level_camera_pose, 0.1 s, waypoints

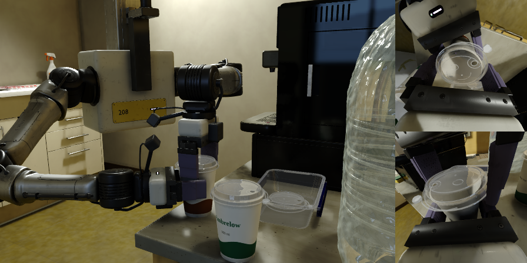R -2 257 700, 99 0 12, 12 0 -99, 64. L 1 216 697, 0 100 0, 42 0 91, 91. Base. Camera 1086, 0 20 98, 100 2 0
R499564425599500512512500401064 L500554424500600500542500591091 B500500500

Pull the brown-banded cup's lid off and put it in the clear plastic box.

R499565425599500511511500401058 L500553424500600500544500590083
